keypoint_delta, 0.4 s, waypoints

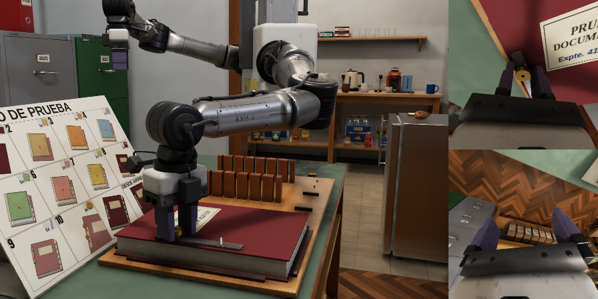R -307 9 1299, 0 100 0, 17 0 -99, 94. L -80 270 676, -1 100 1, 74 0 67, 32. Base. Camera 340, 0 20 98, 100 0 0

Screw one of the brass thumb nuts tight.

R500500500 L500499500463500484538500514 B500500500
